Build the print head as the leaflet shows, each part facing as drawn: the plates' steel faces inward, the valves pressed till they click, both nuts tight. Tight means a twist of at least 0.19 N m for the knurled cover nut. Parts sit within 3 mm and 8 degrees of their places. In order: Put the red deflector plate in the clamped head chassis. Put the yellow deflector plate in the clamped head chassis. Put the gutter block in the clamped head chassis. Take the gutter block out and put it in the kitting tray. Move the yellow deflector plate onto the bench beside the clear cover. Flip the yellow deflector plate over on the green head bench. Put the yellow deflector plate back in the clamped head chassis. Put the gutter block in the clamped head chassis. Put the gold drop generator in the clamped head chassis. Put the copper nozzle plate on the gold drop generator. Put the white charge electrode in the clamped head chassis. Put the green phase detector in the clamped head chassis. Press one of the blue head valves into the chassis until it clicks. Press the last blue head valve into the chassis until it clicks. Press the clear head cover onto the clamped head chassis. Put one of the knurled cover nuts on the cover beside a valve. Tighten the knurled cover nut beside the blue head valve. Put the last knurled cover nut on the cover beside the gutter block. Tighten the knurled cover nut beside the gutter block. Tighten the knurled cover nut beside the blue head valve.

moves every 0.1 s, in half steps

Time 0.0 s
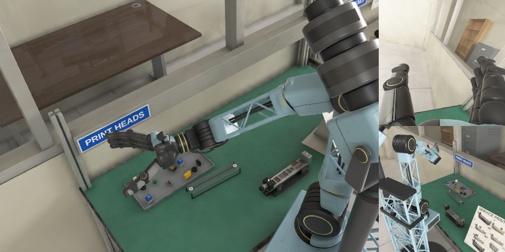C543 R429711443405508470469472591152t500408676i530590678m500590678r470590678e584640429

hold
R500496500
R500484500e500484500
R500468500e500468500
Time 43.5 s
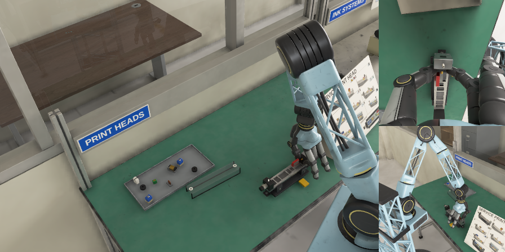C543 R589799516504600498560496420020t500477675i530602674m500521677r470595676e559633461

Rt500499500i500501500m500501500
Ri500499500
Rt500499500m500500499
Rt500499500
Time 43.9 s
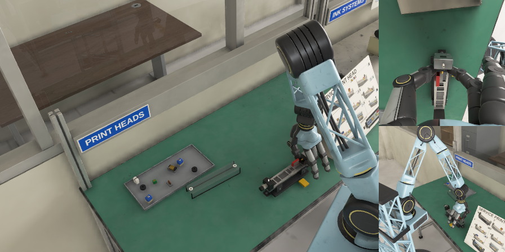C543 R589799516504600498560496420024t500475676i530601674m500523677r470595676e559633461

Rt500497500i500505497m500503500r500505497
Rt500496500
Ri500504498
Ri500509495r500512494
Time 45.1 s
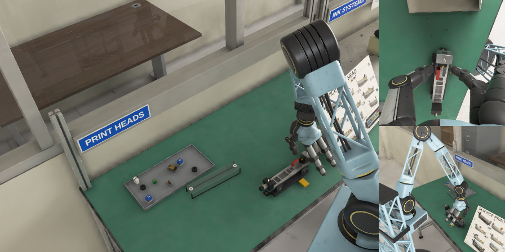C543 R588792516503600499568497426043t500466676i530625657m500532678r470621660e561630455

R446454503502436501500r500505496
R423464504504426500500
R409470506509424500500r500503497
R400476505512426502500
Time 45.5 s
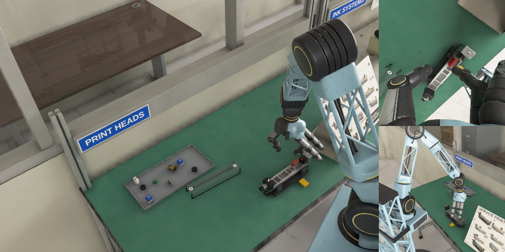C543 R571784517503600505596499472046t500464676i530625657m500534678r470625657e566624444

R395482505514426503500
R391486505516426504500
R389488504518428505500
R384490506516428504500
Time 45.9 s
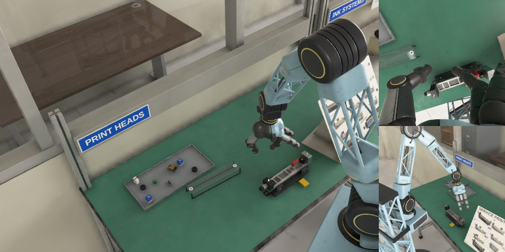C543 R550781518496599515598500520047t500464676i530625657m500534678r470625656e569621439

R381494507513426500500
R380498509511426497500
R380498509509426496500
R377500509507426495500
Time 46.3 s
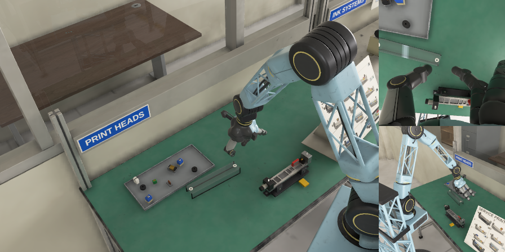C543 R521780520489598519568493573047t500464676i530625657m500534678r470625656e564623441

R377504509508426493500
R377506509506426492500e466526538
R382506509503426490500
R385510511499426486500
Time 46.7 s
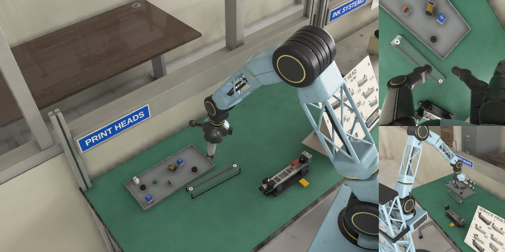C543 R495781522488598516518487597047t500464676i530625657m500534678r470625656e556629448

R383514510495428484500
R386518510493428483500
R392520511494428486500
R397526511493426487500
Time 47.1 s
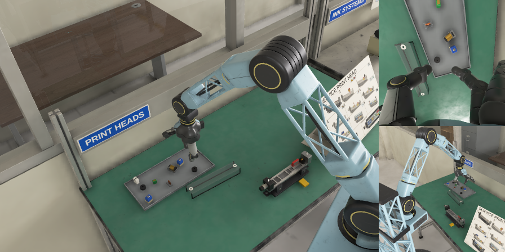C543 R471785523495600507463492592047t500464676i530625657m500534678r470625656e543641458

R402532509494426490500
R414542509496426495500
R431548506498430499500
R460552503500448500500
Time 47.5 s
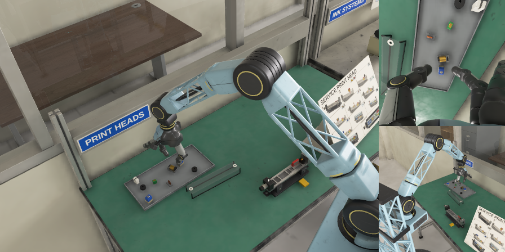C543 R454795525498600502421497561047t500464676i530625657m500534678r470625656e534655470

R483550502500470500500
R496530500501488503500
R500510500
hold
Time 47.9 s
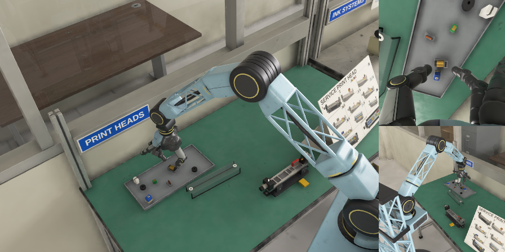C543 R453800525497600502416497553047t500464676i530625657m500534678r470625656e532660473

R500500500500500500500
hold
hold
hold
R502518501500498500500
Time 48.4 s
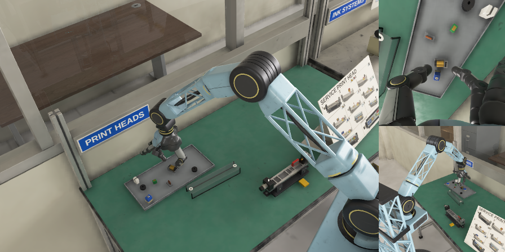C543 R453800525497600502415497553047t500464676i530625657m500534678r470625656e532660473

R502536501500494500500
R502540501
R502528501t500501500m500499500
R502516501t500505500m500495500
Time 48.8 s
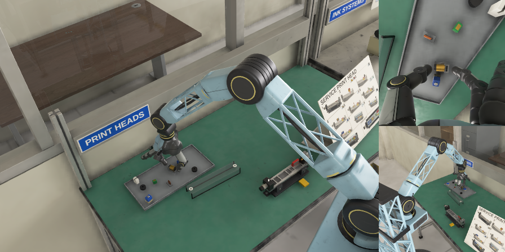C543 R453807525497600501414497551047t500464676i530625657m500534678r470625656e530664475

R500510500t500508500m500492500
Rt500506500m500494500
Rt500504499i500499501m500494499r500498502
R500500500t500509497i500496504m500487496r500493506
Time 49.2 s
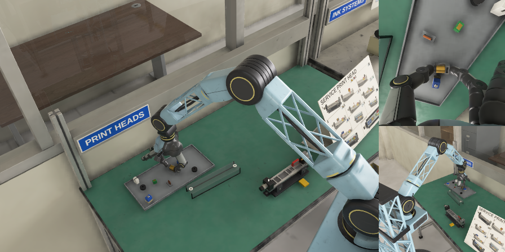C543 R453808525497600502414497551035t500470676i530625657m500528678r470625656e529664476

Rt500514495i500492507m500479492r500493506
Rt500514495i500491507m500479492r500492506
Rt500515496i500492507m500478493r500492506
Ri500492506r500492506
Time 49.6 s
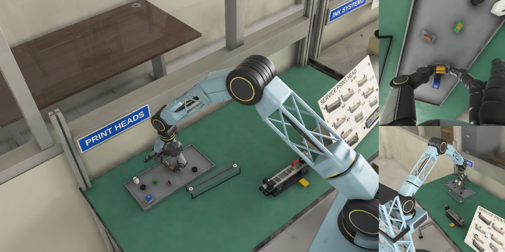C543 R453809525497600502414497551031t500471675i530616664m500526677r470617663e529665476

Ri500492505r500492505
Ri500492505r500492505
Ri500494504m500478492r500492505
Ri500493504r500492505
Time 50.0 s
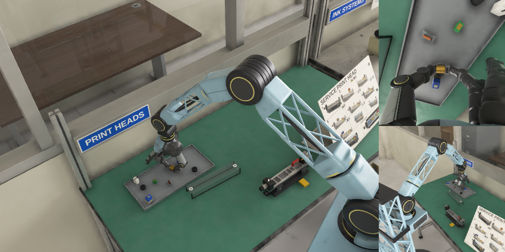C543 R453809525497600502414497551031t500472675i530606671m500526677r470606671e529664476

Rr500492505
Ri500497501r500494503
R500498500i500497501
R500492500i500497501
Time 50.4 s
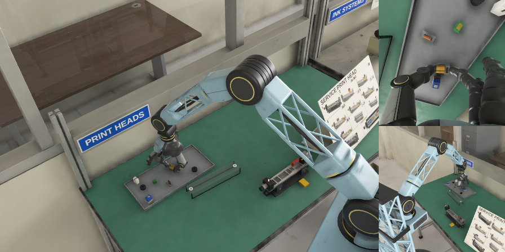C543 R453809525497600502414497551031t500472675i530600674m500526677r470598675e529664476

R500484500i500495502r500498501
R501470498
R503464499
R500472500
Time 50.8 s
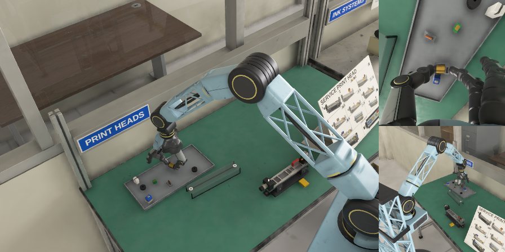C543 R453803525497600502414497551031t500472675i530596676m500526677r470596676e531661474

hold
hold
hold
R521480495500518500500
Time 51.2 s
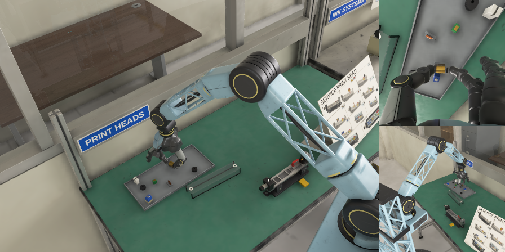C543 R453802525497600502414497551031t500472675i530596676m500526677r470596676e531661474

R546462490501538503500
R580456481504552509500
R605466477507558513500
R622476472508558515500
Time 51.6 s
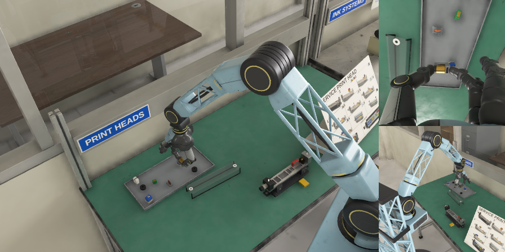C543 R468795522492600506437491577031t500472675i530596676m500526677r470596676e540647465

R624480471508556518500
R627484470507554517500
R627486470503552515500
R626488472499550511500
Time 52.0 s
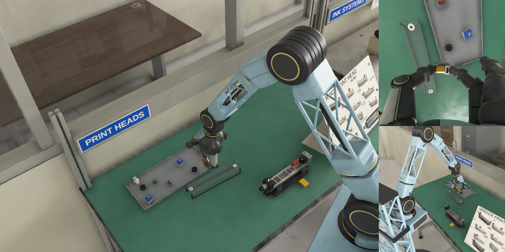C543 R495791516483597516475480595031t500472675i530596676m500526677r470596676e556632454

R625488474495550504500
R623490473492550502500
R622492472491550500500
R624492475488552496500
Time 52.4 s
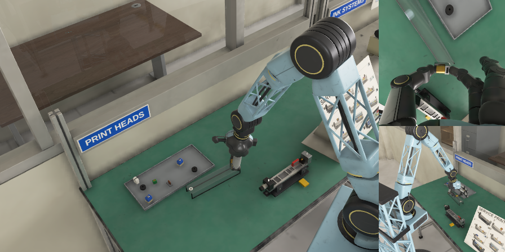C543 R522789510486597518512484598031t500472675i530596676m500526677r470596676e568624447

R622494475485552494500
R622496474482554491500
R624498475479554489500
R621498476481558490500
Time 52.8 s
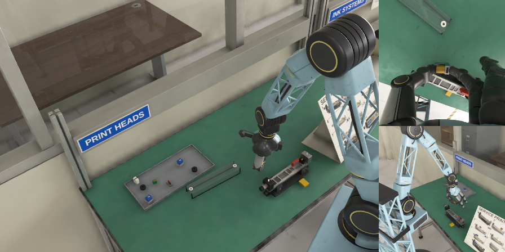C543 R545788505494599511545493589031t500472675i530596676m500526677r470596676e575620442

R619502477482562491500
R586510483490554493500
R548518491496540495500
R519514499497522496500
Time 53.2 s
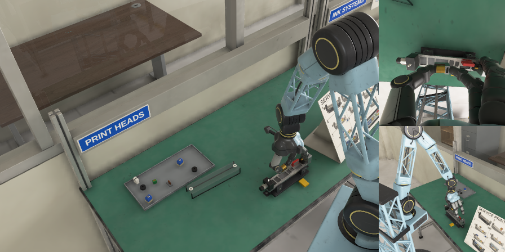C543 R567790500501600502579498561031t500472675i530596676m500526677r470596676e577620443

hold
hold
hold
hold
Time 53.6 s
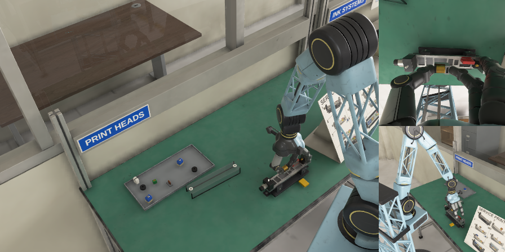C543 R568791500502600501581498559031t500472675i530596676m500526677r470596676e576620444

hold
R496504498
R495510497502500501500
R496514500
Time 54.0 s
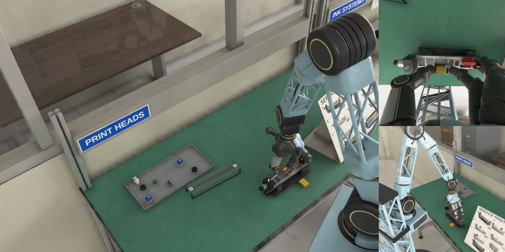C543 R568792500502600502581497559031t500472675i530596676m500526677r470596676e575621445

R497516501
R499520502
R500520500
R501514498
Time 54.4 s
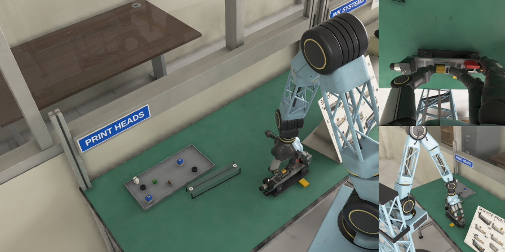C543 R567796500502600502581497559031t500472675i530596676m500526677r470596676e572623449

R500506500
R500504500
hold
R501502498
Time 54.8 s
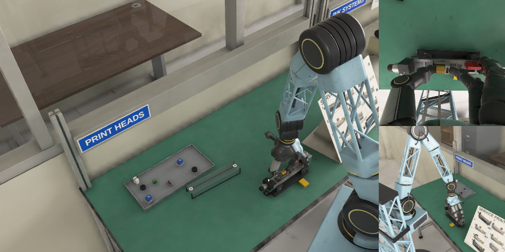C543 R567798500502600502581497559031t500472675i530596676m500526677r470596676e572623450

hold
R501502498
R501502498
R503502499
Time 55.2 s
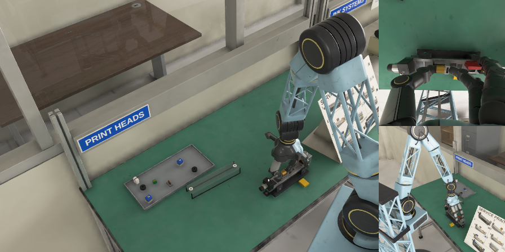C543 R568798500502600502581497559031t500472675i530596676m500526677r470596676e572623450

R502502501
hold
R499500502
R497500501
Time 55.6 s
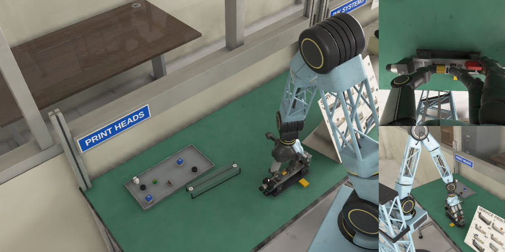C543 R568798500502600502581497559031t500472675i530596676m500526677r470596676e572624451

R498502499
hold
R500504500
hold
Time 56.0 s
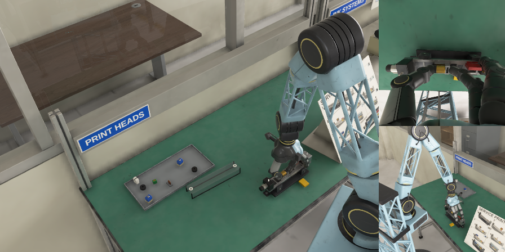C543 R568799500502600502581497559031t500472675i530596676m500526677r470596676e571624451

hold
R500494500
R500486500
R500476500
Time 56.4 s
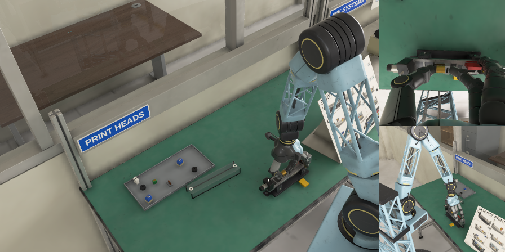C543 R568798500502600502581497559031t500472675i530596676m500526677r470596676e572623450

R500472500
R500474500
R500478500
R500486500
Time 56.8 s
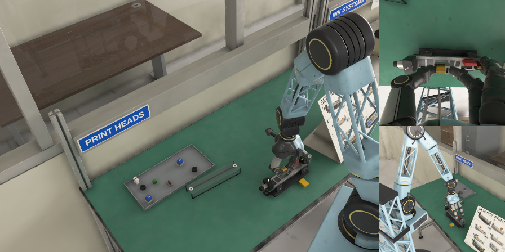C543 R568793500501600502581498559031t500472675i530596676m500526677r470596676e575621445

hold
hold
hold
R471490512502510501500
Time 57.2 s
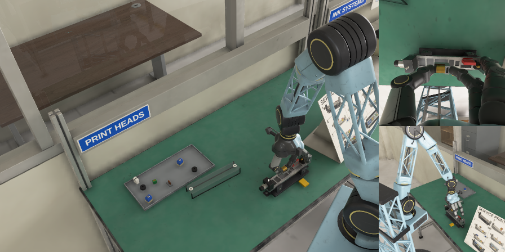C543 R568792500502600502581497559031t500472675i530596676m500526677r470596676e575620444

R437482525505522503500
R406486536511528508500
R389494543518528514500
R379500549517528518500
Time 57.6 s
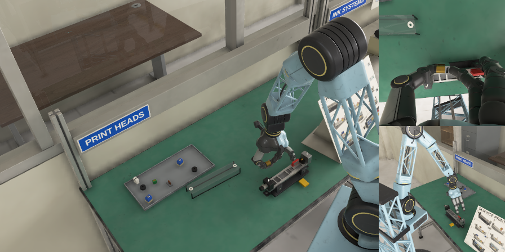C543 R553789506498600508589498545031t500472675i530596676m500526677r470596676e568622441

R376502550515526519500
R378504551509526516500
R378506551504526514500
R375508551498524508500
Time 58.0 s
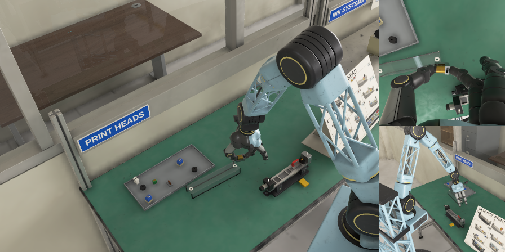C543 R523790518489598518597506524031t500472675i530596676m500526677r470596676e555628443

R375510551494524506500e418552513
R381510550489524499500e422558527
R387512551484524492500e433562546
R387516551483524489500e442568562
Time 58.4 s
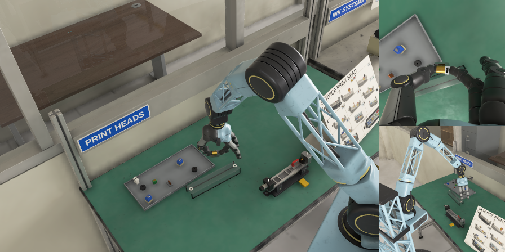C543 R498792528494599511600506506031t500472675i530596676m500526677r470596676e538641448

R390522550485526490500e450576573
R409528540489526492500e455572562
R435536529495522497500e460562542
R463530514500514500500e472538519
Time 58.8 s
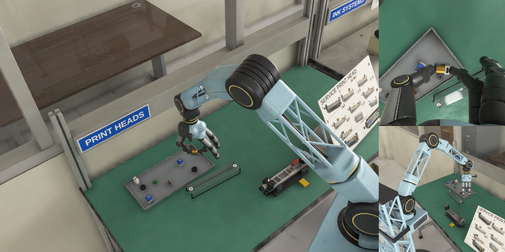C543 R478799536502600502599498487031t500472675i530596676m500526677r470596676e527656461

R487514507e490514506
R499502502501502503500
hold
hold
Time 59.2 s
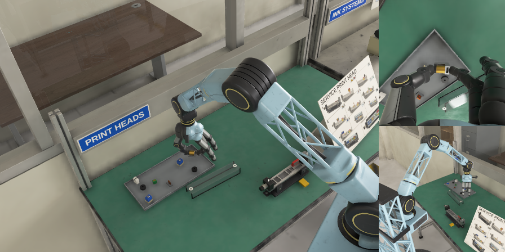C543 R476801537502600502599499484031t500472675i530596676m500526677r470596676e526658462

R503500499
R505514503
R505530507
R503534506
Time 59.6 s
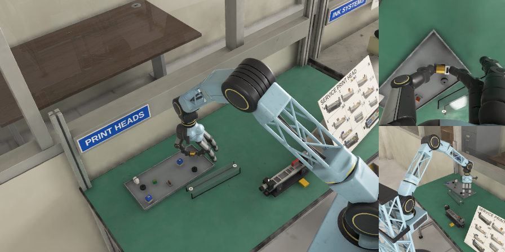C543 R477804538501600503599499484031t500472675i530596676m500526677r470596676e525660463

R502526501
R501516498
R500510500
R500504500
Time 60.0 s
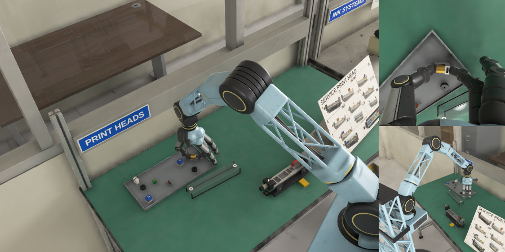C543 R477808538501600503599499484031t500472675i530596676m500526677r470596676e524662464

hold
hold
hold
Rt500511497i500499500m500483495r500499500
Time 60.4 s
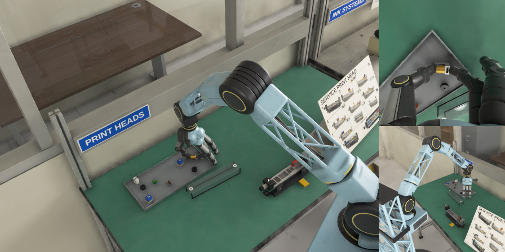C543 R477809538501600503599499484031t500472675i530596676m500526677r470596676e524662464

Rt500504499m500494499
Rt500499500i500501500m500501500r500501500
Ri500501500r500501500
Rt500499500
